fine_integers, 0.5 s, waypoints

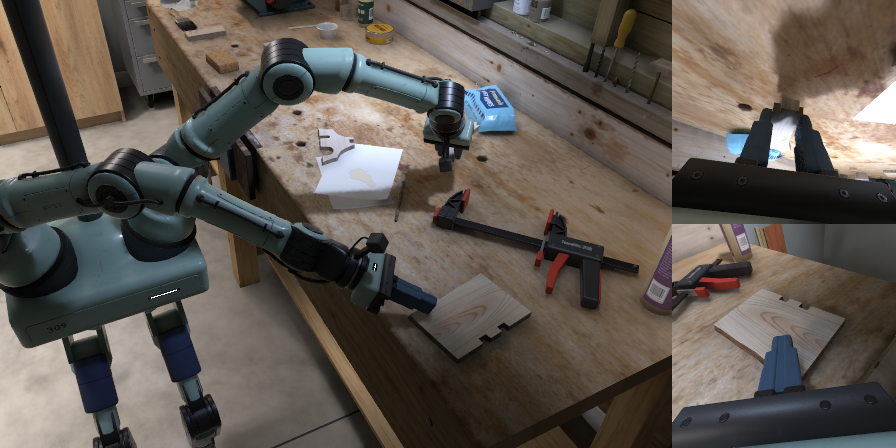R 419 460 37, 54 74 -40, 81 -59 0, 0. L 68 749 61, -41 44 -80, -73 -68 -1, 28. Camera 964 23 744, -70 35 -62, 44 90 0
41917,46006,3715,-20397,-10354,-13299,0,6771,74931,6109,-25290,10940,8417,2813

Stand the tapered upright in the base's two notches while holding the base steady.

41921,45991,3721,-20395,-10352,-13298,0,20372,66392,16814,-28358,7167,1314,11
